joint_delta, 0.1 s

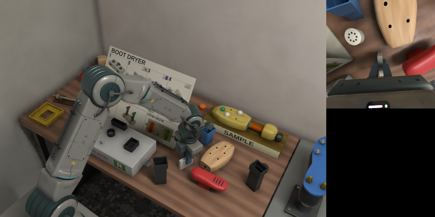R joints 1 34 -24 104 19 46 -14, 533 -165 39, 0 1 -100, -35 -93 0, 11. Torso joints 435. Base. Camera -182 -562 1059, 60 42 -68, 58 -81 1

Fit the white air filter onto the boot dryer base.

R497495496500499506508497
